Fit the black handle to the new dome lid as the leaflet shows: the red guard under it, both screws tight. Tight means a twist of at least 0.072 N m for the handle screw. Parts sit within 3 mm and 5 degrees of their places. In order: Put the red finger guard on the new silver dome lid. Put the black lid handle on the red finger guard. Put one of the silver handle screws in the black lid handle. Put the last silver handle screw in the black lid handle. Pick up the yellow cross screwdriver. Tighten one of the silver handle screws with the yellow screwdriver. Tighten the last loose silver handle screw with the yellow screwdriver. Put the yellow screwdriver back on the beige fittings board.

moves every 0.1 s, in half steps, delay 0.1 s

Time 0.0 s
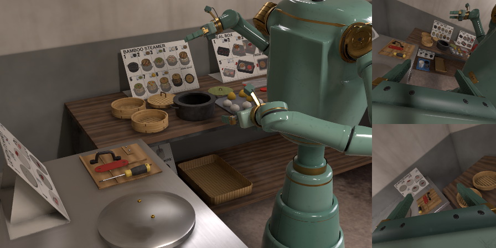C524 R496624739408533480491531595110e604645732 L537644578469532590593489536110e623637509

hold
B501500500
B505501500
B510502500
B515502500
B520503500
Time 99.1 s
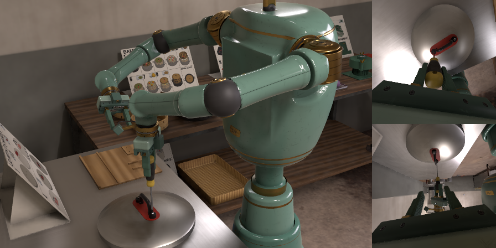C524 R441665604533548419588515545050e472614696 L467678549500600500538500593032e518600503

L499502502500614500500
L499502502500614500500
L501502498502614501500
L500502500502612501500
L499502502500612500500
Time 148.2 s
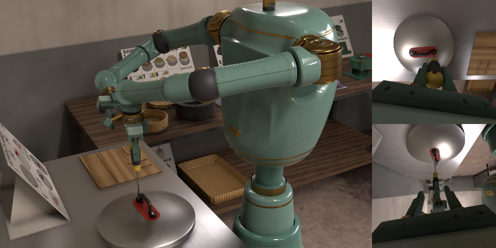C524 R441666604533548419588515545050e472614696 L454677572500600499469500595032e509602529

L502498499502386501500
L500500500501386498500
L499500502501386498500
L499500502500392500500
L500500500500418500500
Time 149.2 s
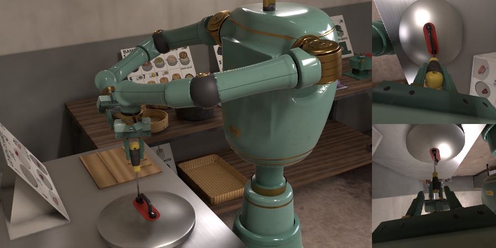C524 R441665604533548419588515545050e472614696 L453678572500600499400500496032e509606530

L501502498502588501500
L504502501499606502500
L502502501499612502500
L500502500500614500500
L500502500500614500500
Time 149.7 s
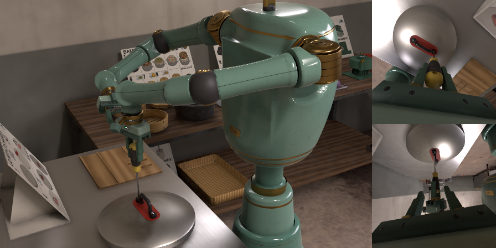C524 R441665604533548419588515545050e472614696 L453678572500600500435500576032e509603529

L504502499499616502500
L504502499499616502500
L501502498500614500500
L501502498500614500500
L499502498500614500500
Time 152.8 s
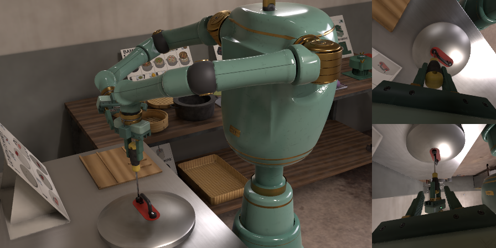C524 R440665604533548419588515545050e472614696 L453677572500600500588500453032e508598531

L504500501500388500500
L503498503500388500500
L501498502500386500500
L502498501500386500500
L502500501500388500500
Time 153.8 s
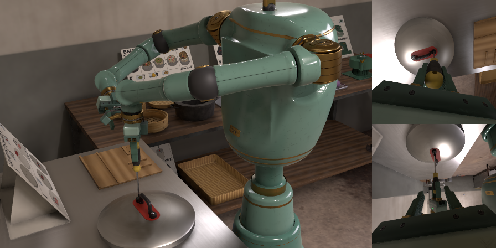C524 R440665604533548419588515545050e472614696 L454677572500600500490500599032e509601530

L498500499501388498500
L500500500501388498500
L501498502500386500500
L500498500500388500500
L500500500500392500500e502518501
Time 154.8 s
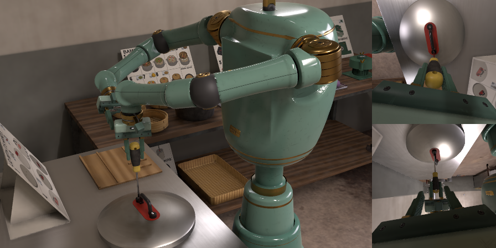C524 R441665604533548419588515545050e472614696 L453678572500600500401500489032e509606529

L500502500500562500500
L500502500500584500500
L500502500500602500500
L502502501500610500500
L504502501499612502500
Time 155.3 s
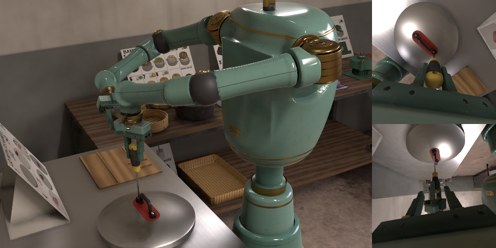C524 R441665604533548419588515545050e472614696 L453678572501600500420501560032e509604530

L504502499499612502500
L502502499500612500500
L499502498501612498500
L501502498500610500500
L502502499499610502500
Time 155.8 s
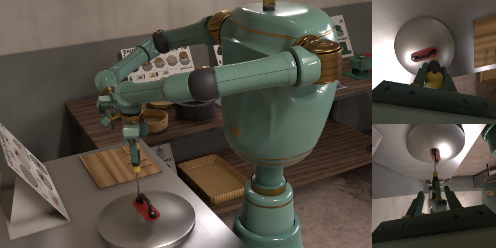C524 R441665604533548419588515545050e472614696 L453678572500600500513500599032e509601530

L501502498500612500500
L501502498500612500500
L498502501498612499500
L501502502498612501500
L502502501499610502500
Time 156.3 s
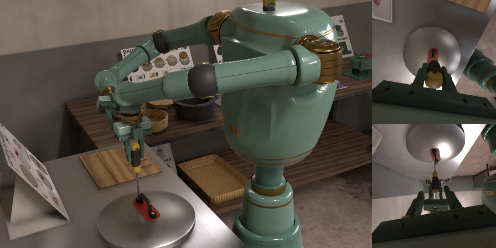C524 R441665604533548419588515545050e472614696 L453678572500600500588500547032e508599531

L499502496502612501500
L501502498500612500500
L500502500499610502500
L497502503498610499500
L497502503498612499500
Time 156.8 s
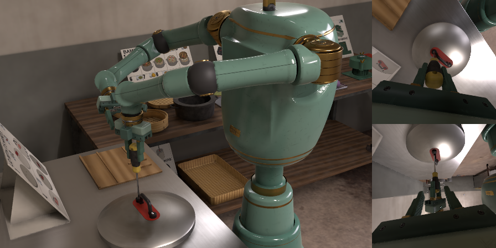C524 R441665604533548419588515545050e472614696 L453678571500600500578500438032e508598531

L502502501499608502500
L502502499501586502500
L499502498502562501500
L500502500500534500500
hold
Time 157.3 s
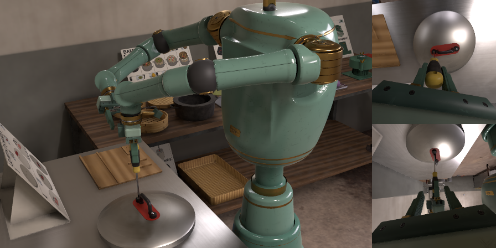C524 R441665604533548419588515545050e472614696 L453678571500600500512500401032e508597532

hold
L500502500
hold
L499500502500492500500
L500500500500482500500
L501498498502480501500
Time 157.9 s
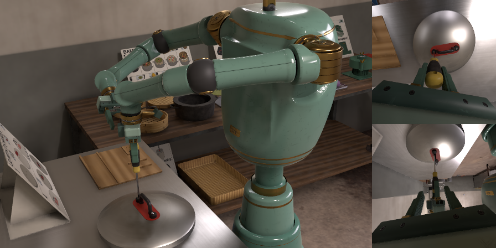C524 R441665604533548419588515545050e472614696 L453678572500600499514499401032e508597532

L501494498502484501500
L500488500500490500500
L502482501499494502500
L503478503499494502500
L502476501500494500500
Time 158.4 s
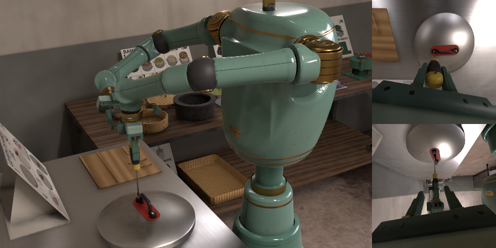C524 R440665604533548419588515545050e472614696 L453675572499600500525500403032e508595531

L500480500
L500486500
hold
hold
hold
L499494502504490501500
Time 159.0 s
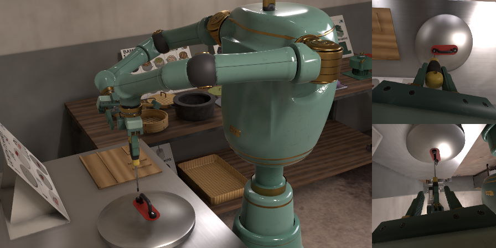C524 R440665604533548419588515545050e472614696 L453672572500600500527500404032e508593530

L501490502509476505500
L501488502519458507500
L496486505527442508500e512516441
L496492507536430506500e520526431
R501500498 L500500508544418506500e526534422
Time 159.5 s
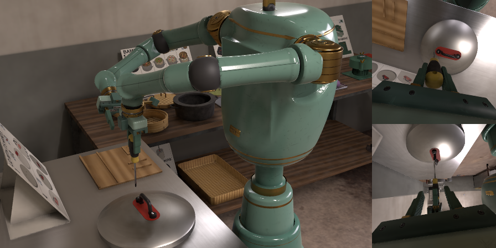C524 R440665604533548419588515545050e472614696 L453670573493599512554513417032e510593522

R504504493 L501506511549416501500e532548424
R509508484 L499510510553418496500
R511514474 L499516510557420489500
R514518466502500501500 L500518508560424486500
R517522463 L498516506554436484500
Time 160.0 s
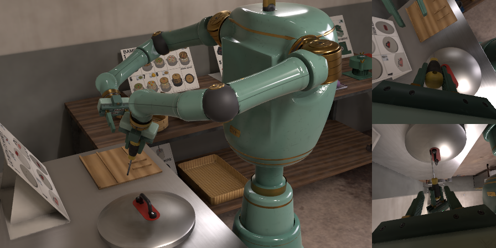C524 R442667601533548419588515545050e472616695 L452672576473586543594534491032e518607504

R517522463 L501514504548446484500
R513516470 L503512505534462489500
R508510479 L501510504523476492500
R505504491 L498504501512490495500
R502502499
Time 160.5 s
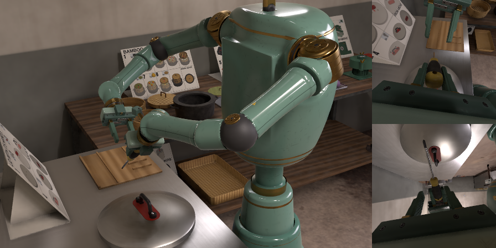C524 R445672593533548419588515545050e470619690 L452675577460571558590517541032e527623498

hold
L504498501499500502500
L504498501
hold
R500500500500500500503
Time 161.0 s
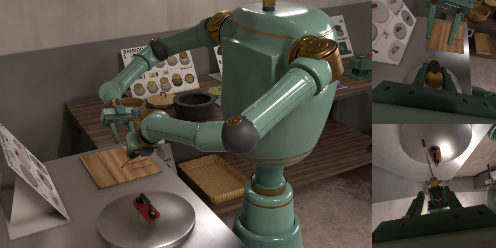C524 R446673592533548419588515545050e470620690 L452676577460570559589514544032e528623498

R504504495
R509508484501500498492
R514516471
R517522461500500500493
R518526457500500500500
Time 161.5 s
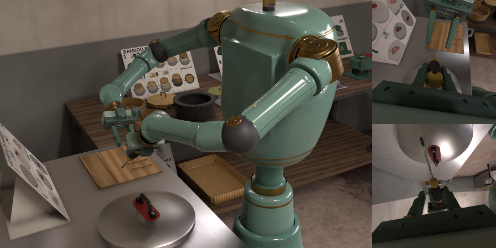C524 R447675589534548419588514545045e469621688 L452676577460570559589514544032e528623498

R518524459500500500497
R513518468
R508512477
R506508487
R504504493
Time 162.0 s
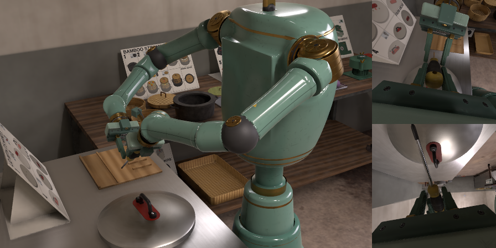C524 R451680579534548419588514545038e468626681 L452676577460570559589514544032e528623498

R503502497
R502500499500500500503
hold
R502498501500500500460
hold
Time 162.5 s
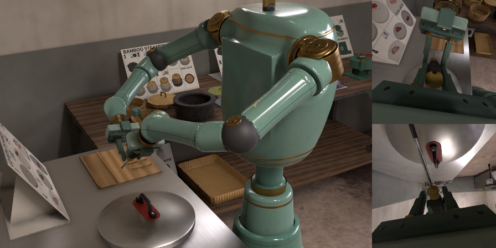C524 R452681578534548419588514545041e468627680 L452676577460570559589514544032e528623498

hold
hold
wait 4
L500500500500500500514
hold
L503494497500500500508
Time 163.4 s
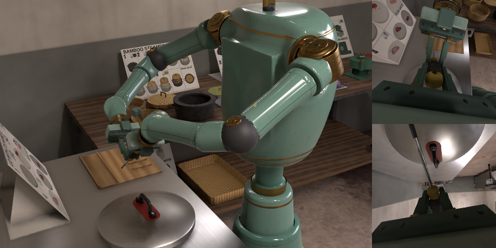C524 R452681578534548419588514545027e468627680 L452676577460570559589514543046e528623498

L509486490
L516476480500500500506
L524462467
R500504506501496502500 L527452462
R497514518504492507500 L530450461
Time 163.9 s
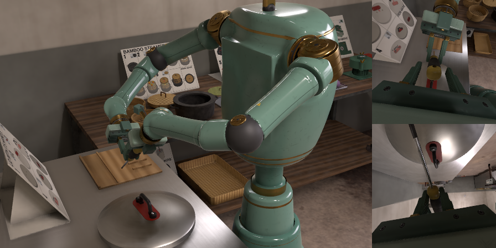C524 R452681578534548419588514545027e468627680 L455671573460570559589515544060e531620492

R494526536508484517500 L524456465
R491536554513474527500 L517470476
R487546569519464535500 L512482487500500500504
R484556581524454540500
R482556584528444541500 L501498498
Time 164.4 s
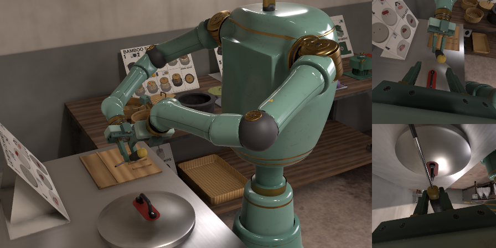C524 R450690589538562431573525563027e467624681 L461661565459570559589515544064e536615484

R484554585528440539500
R483550581530438533500e480474476
R483550581531436530500e478478467
R484552579528434525500 L502500501500500500503
R484558579528432518500
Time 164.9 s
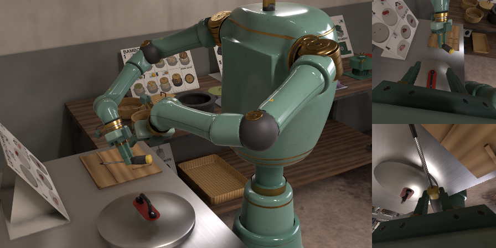C524 R445705612539588473518522596027e462618676 L461661565460570559589515544064e537614484

R484562572525438513500 L502500501500500500494
R485564562522446510500
R489558545515458506500
R494550527510474503500
R498538514506486502500
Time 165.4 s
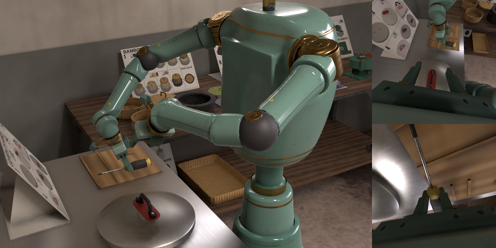C524 R440722630533594510464502593027e460622665 L461661565460570559589515544061e537614484

R501524504
R500514500499498502500
R500506500
R502502501
R502502501
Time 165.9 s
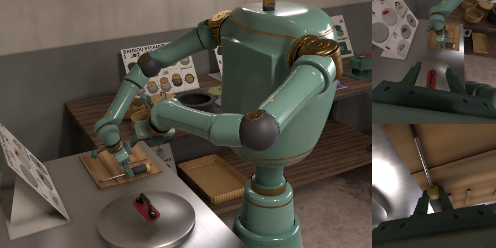C524 R440728631531594514458500591027e461626660 L461661565460570559589515544061e537614484

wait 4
R502502501500500500508
hold
R502500501500500500515
R500498500500500500512
R496488499 L500498500
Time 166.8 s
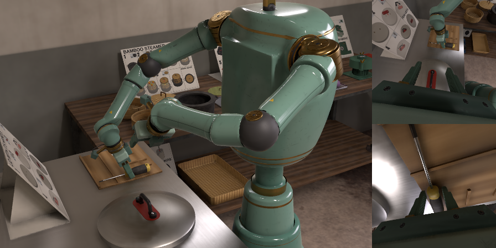C524 R440728631531594514458500591042e461627660 L461661565460570559589515544061e537614484

R493476496
R490460493500500500504
R486442492
R484432491500500500503
R486430492
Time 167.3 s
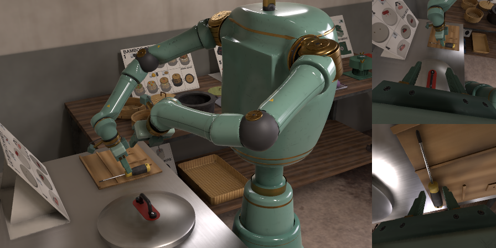C524 R437720630531594515458500591043e459621663 L461661565460570559589515544061e537614484

R489438495
R495456496501502498500
R499476498
R500490500
R500498500500500500505
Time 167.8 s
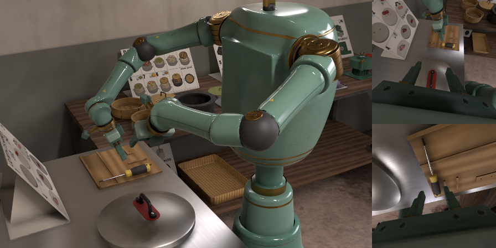C524 R435706629531594515459499591046e457613666 L461661565460570559589515544061e537614484

hold
R502500501500500500497
hold
hold
hold
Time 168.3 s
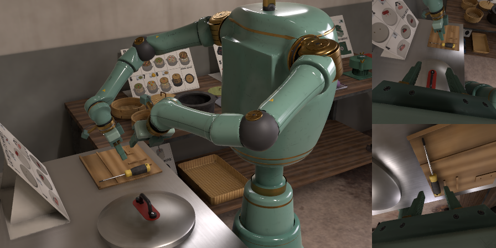C524 R435706629531594515459499591048e457613666 L461661565460570559589515544061e537614484

hold
R500498500
hold
hold
hold
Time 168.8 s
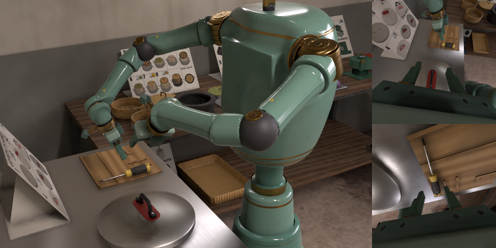C524 R435706629531594515459499591048e457613666 L461661565460570559589515544061e537614484

hold
hold
hold
hold
hold
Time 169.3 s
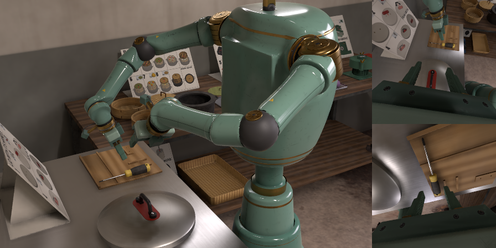C524 R435706629531594515459499591048e457613666 L461661565460570559589515544061e537614484

done
